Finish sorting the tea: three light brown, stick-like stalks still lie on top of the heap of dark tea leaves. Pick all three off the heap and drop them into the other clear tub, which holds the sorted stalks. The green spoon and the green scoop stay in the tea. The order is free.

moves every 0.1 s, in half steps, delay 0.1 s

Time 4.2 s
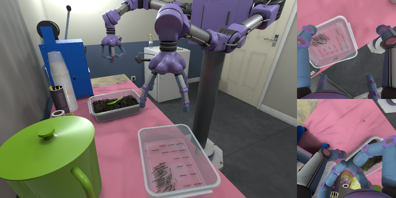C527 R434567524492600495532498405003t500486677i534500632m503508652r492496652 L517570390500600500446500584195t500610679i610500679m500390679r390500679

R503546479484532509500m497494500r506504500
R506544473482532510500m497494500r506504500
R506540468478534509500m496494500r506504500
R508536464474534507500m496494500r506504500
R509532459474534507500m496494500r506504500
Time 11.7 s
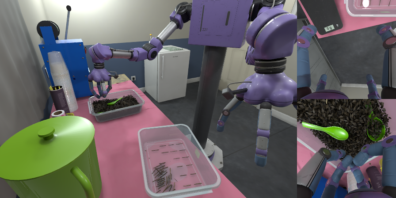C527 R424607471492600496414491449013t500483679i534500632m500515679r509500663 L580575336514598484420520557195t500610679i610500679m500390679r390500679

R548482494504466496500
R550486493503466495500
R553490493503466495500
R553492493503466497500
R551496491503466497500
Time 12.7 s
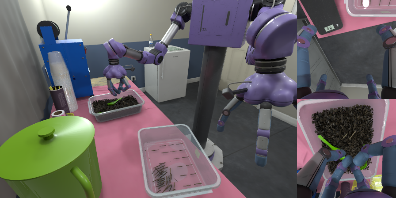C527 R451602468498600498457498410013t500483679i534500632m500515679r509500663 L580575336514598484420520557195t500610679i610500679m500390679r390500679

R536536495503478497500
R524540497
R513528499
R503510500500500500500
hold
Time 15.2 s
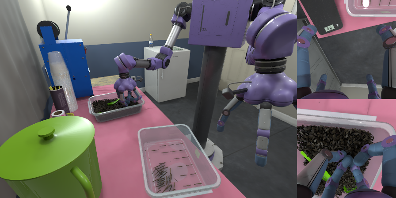C527 R464621465500600500472500404006t500487678i534500632m500512678r509500663 L580575336514598484420520557195t500610679i610500679m500390679r390500679

Rt500503499m500497499
Rt500503499
Rt500503499m500497499
Rt500503499m500497498
Rt500503499m500496498
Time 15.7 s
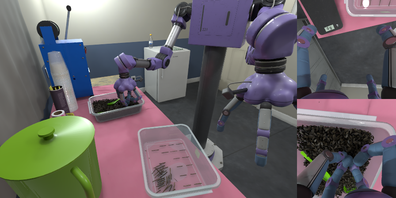C527 R464621465500600500472500404000t500490678i534500632m500510678r509501662 L580575336514598484420520557195t500610679i610500679m500390679r390500679

Rt500504499
R500498500
R500492500
R500482500t500503498
R496464501
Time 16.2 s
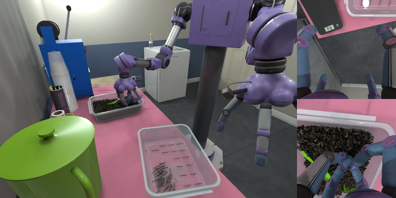C527 R464620465500600500472500404000t500492678i534500632m500509677r510501662 L580575336514598484420520557195t500610679i610500679m500390679r390500679

R489450502
R483444505
R480450507
R484470503
R493490501
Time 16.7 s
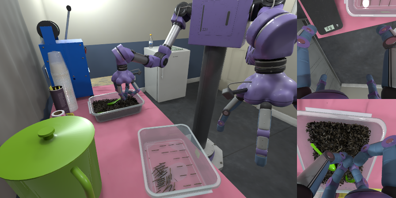C527 R461608466500600500472500404000t500492677i534500632m500508677r510501661 L580575336514598484420520557195t500610679i610500679m500390679r390500679

R500500500
hold
hold
hold
hold
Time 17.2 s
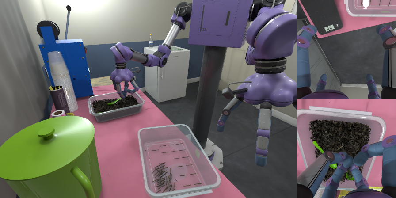C527 R460607467500600500472500404000t500492677i534500632m499508677r510501661 L580575336514598484420520557195t500610679i610500679m500390679r390500679

hold
hold
hold
hold
hold
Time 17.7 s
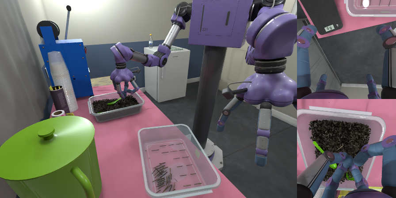C527 R460607467500600500472500404000t500492677i534500632m499508677r510501661 L580575336514598484420520557195t500610679i610500679m500390679r390500679

hold
hold
hold
hold
hold
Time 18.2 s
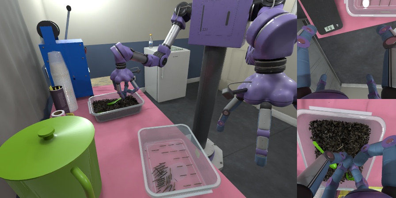C527 R460607467500600500472500404000t500492677i534500632m499508677r510501661 L580575336514598484420520557195t500610679i610500679m500390679r390500679

Rm501497498
hold
hold
hold
hold
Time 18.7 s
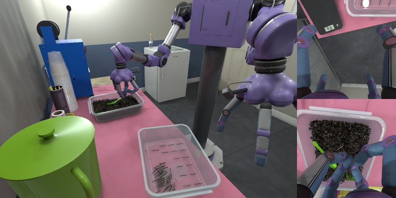C527 R460607467500600500472500404000t500492677i534500632m500508677r510501661 L580575336514598484420520557195t500610679i610500679m500390679r390500679

hold
hold
hold
hold
hold
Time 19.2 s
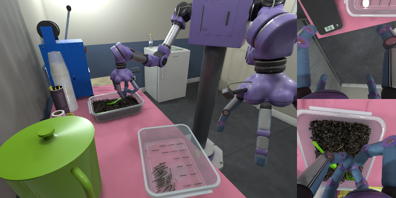C527 R460607467500600500472500404000t500493677i534500632m500508677r510501661 L580575336514598484420520557195t500610679i610500679m500390679r390500679

hold
R510486481497506500500
R522474459496514498500
R536468433494520500500
R545474419494522500500
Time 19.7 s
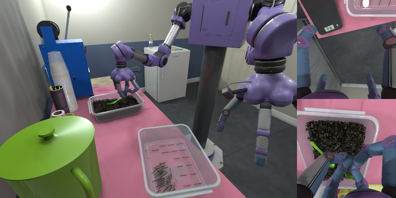C527 R462604462500600498468498405000t500493677i534500632m500508677r510501661 L580575336514598484420520557195t500610679i610500679m500390679r390500679

R552478408492524500500
R552482405492524500500
R552486405492524500500
R552488405492524500500
R552492405489524499500
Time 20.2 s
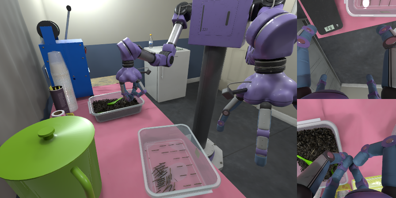C527 R475599439500600492449493415000t500493677i534500632m500508677r510501661 L580575336514598484420520557195t500610679i610500679m500390679r390500679

R552494405489524499500
R552498405490524501500
R552500405490524501500
R552504405490524501500
R552508405489524499500
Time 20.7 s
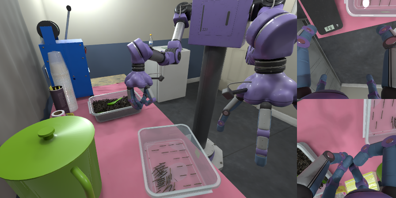C527 R488598414498599485431487429000t500493677i534500632m500508677r510501661 L580575336514598484420520557195t500610679i610500679m500390679r390500679

R552514405489524499500
R552522408490526501500
R549534411490526501500
R544546420489522499500
R530556444492516500500
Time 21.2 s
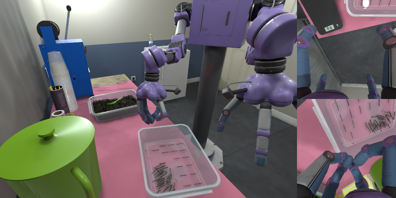C527 R502602389494597479417483447000t500493677i534500632m500508677r510501661 L580575336514598484420520557195t500610679i610500679m500390679r390500679

R517556468494508500500
R505538488
hold
R497502500
hold
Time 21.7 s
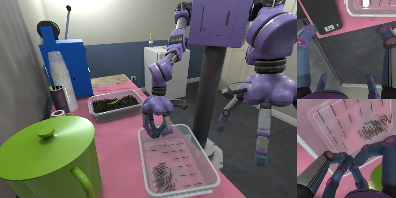C527 R506612381492597476413482454000t500493677i534500632m500508677r510501661 L580575336514598484420520557195t500610679i610500679m500390679r390500679

hold
Rt500498500m500502500
hold
Rt500498500
Rt500497500m501503501
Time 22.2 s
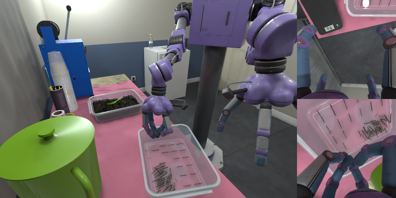C527 R506612381493597475413481454000t500491677i534500632m499509677r510501661 L580575336514598484420520557195t500610679i610500679m500390679r390500679

hold
Rt500497500m500503501
Rt500497501m500503501
Rt500497501m500503501
Rt500496501
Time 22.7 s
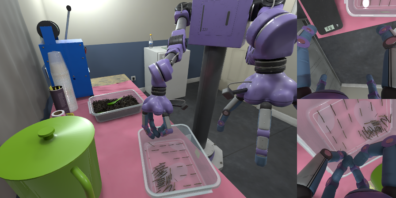C527 R506612381493597475413481454006t500487678i534500632m500512678r509500662 L580575336514598484420520557195t500610679i610500679m500390679r390500679

hold
hold
hold
hold
hold
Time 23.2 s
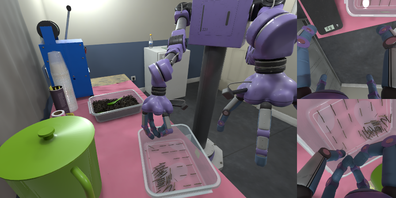C527 R506612381493597475413481454012t500483679i534500632m500514679r509500662 L580575336514598484420520557195t500610679i610500679m500390679r390500679

hold
hold
hold
hold
hold
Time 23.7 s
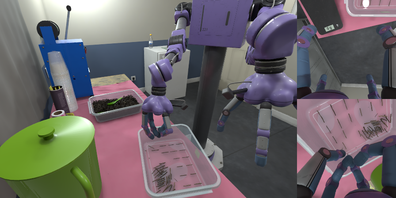C527 R506612381493597475413481454012t500483679i534500632m500515679r509500662 L580575336514598484420520557195t500610679i610500679m500390679r390500679

hold
hold
hold
hold
hold
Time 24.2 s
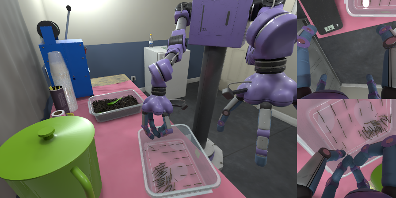C527 R506612381493597475413481454012t500483679i534500632m500515679r509500662 L580575336514598484420520557195t500610679i610500679m500390679r390500679

hold
hold
hold
hold
hold
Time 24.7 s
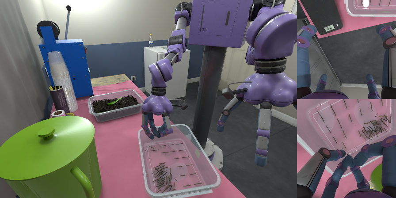C527 R506612381493597475413481454012t500483679i534500632m500515679r509500662 L580575336514598484420520557195t500610679i610500679m500390679r390500679

hold
hold
hold
hold
hold
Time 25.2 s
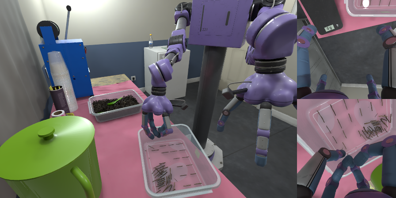C527 R506612381493597475413481454012t500483679i534500632m500515679r509500662 L580575336514598484420520557195t500610679i610500679m500390679r390500679

hold
hold
hold
hold
hold
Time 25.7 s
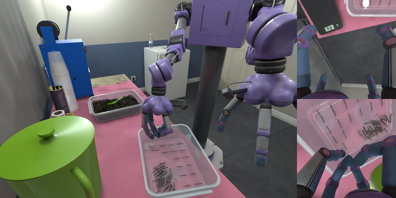C527 R506612381493597475413481454012t500483679i534500632m500515679r509500662 L580575336514598484420520557195t500610679i610500679m500390679r390500679

hold
hold
hold
hold
hold
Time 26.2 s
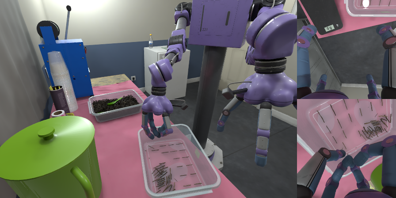C527 R506612381493597475413481454012t500483679i534500632m500515679r509500662 L580575336514598484420520557195t500610679i610500679m500390679r390500679

hold
hold
hold
hold
hold
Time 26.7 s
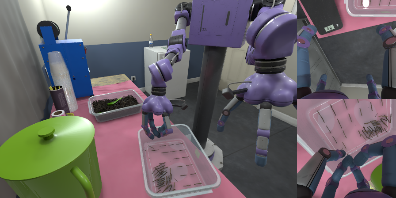C527 R506612381493597475413481454012t500483679i534500632m500515679r509500662 L580575336514598484420520557195t500610679i610500679m500390679r390500679

hold
hold
hold
hold
hold
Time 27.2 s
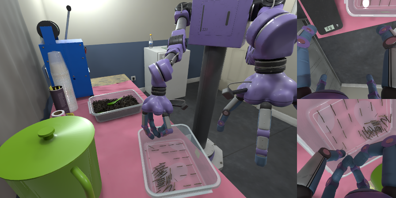C527 R506612381493597475413481454012t500483679i534500632m500515679r509500662 L580575336514598484420520557195t500610679i610500679m500390679r390500679

hold
hold
hold
hold
hold
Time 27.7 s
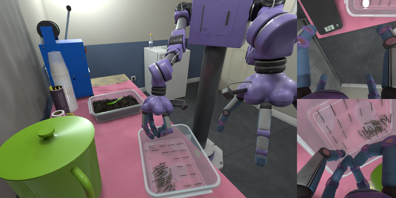C527 R506612381493597475413481454012t500483679i534500632m500515679r509500662 L580575336514598484420520557195t500610679i610500679m500390679r390500679

hold
R495476507
R489454521503498500500
R475444544503490500500
R462450566506484500500
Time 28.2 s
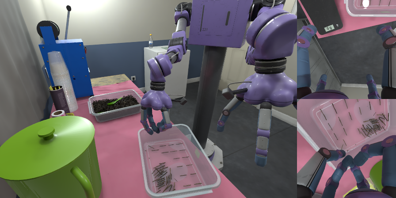C527 R505606384493597476414482453012t500483679i534500632m500515679r509500662 L580575336514598484420520557195t500610679i610500679m500390679r390500679

R453460582508480500500
R451470589510480499500
R447480593510480499500
R447486596510480499500
R447492596511478501500
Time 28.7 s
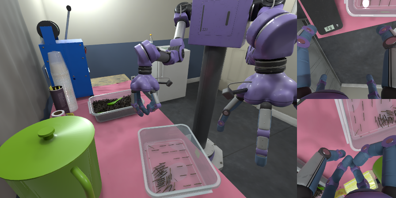C527 R492597406496598480423484438012t500483679i534500632m500515679r509500662 L580575336514598485420520557195t500610679i610500679m500390679r390500679

R447498596511480501500
R445500595510480499500
R445502595510480499500
R445506595510478499500
R447510596510478499500
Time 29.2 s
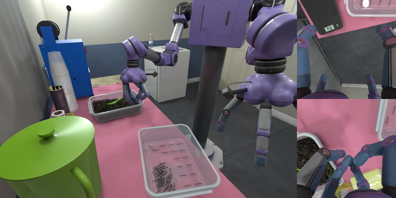C527 R479597431498599487436489424012t500483679i534500632m500515679r509500662 L580575336513598484420520557195t500610679i610500679m500390679r390500679

R447514596510480499500
R447514596511480501500
R447518593511480501500
R448522592510480499500
R450530591508480500500
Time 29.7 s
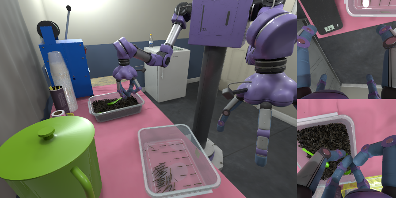C527 R465600455500600495452495413012t500483679i534500632m500515679r509500662 L580575336513598484420520557195t500610679i610500679m500390679r390500679

R451536587508480500500
R462542569506486500500
R473544548504494499500
R487532525
hold
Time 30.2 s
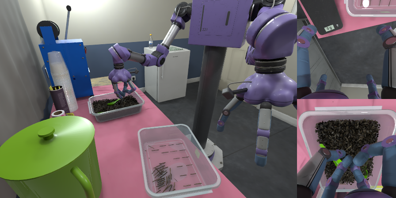C527 R456610473500600500463500407012t500483679i534500632m500515679r509500662 L580575336514598484420520557195t500610679i610500679m500390679r390500679

hold
hold
R519520491500504500500
R535540485500508500500
R530544489500508500500
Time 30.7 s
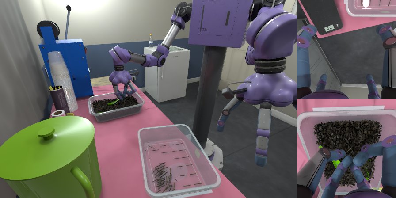C527 R458613473500600500461500408012t500483679i534500632m500515679r509500662 L580575336514598484420520557195t500610679i610500679m500390679r390500679

R510534496
R500526500
R500520500
R500512500
hold
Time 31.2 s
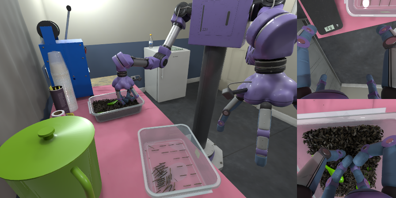C527 R460621472500600500458500409012t500483678i534500632m500514679r509500662 L580575336514598484420520557195t500610679i610500679m500390679r390500679

hold
hold
Rt500503500m500498500
hold
hold
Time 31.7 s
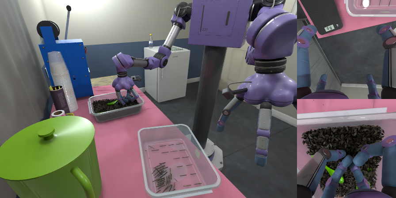C527 R460621472500600500458500409010t500485679i534500632m500514679r509500662 L580575336514598484420520557195t500610679i610500679m500390679r390500679

Rt500503499m500498500
Rt500503499m500498499
Rm500497499
Rt500503499m500497499
Rt500503499
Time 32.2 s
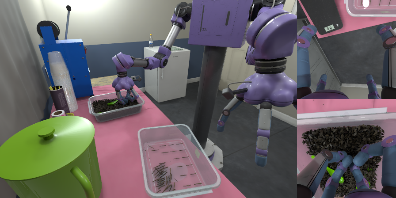C527 R460621472500600500458500409003t500488678i534500632m500511678r509500662 L580575336514598484420520557195t500610679i610500679m500390679r390500679

Rm500497499
Rt500503499m500496498
hold
Rt500503499m500496498
hold
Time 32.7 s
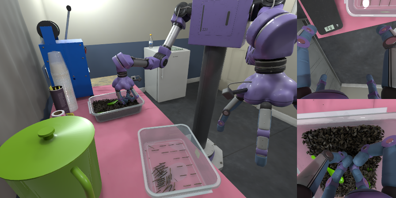C527 R460621472500600500458500409000t500490678i534500632m500510678r509501662 L580575336514598484420520557195t500610679i610500679m500390679r390500679

R500498500
R500492500t500503499
R500480500m500496498
R496464501
R490450504t500503499
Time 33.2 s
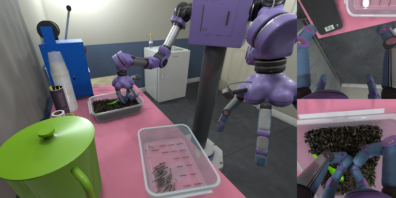C527 R460618472500600500458500409000t500491678i534500632m500509678r509501662 L580575336514598484420520557195t500610679i610500679m500390679r390500679

R483444508
R480448510
R487470506
R496490501
hold
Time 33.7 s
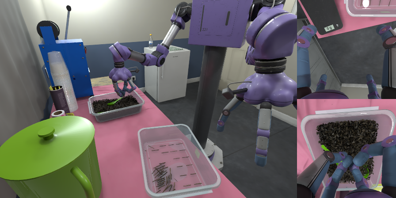C527 R457607473500600500458500409000t500491678i534500632m500509678r509501662 L580575336514598484420520557195t500610679i610500679m500390679r390500679

hold
hold
hold
hold
hold
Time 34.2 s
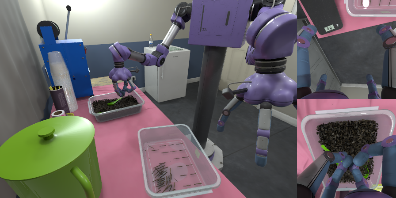C527 R457607473500600500458500409000t500491678i534500632m500509678r509501662 L580575336514598484420520557195t500610679i610500679m500390679r390500679

hold
hold
hold
hold
hold
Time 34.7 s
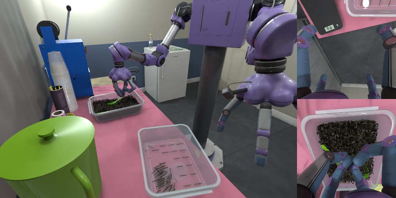C527 R457607473500600500458500409000t500491678i534500632m500509678r509501662 L580575336514598484420520557195t500610679i610500679m500390679r390500679

hold
R510488481499502501500
R521476460496504501500
R535470434494508500500
R543474419494510500500
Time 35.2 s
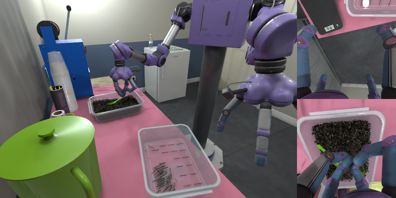C527 R459604468500600498457498410000t500491678i534500632m500509678r509501662 L580575336514598484420520557195t500610679i610500679m500390679r390500679

R548478406493510501500
R549482405491508502500
R549486405491508502500
R550488406493510501500
R550490406493510501500
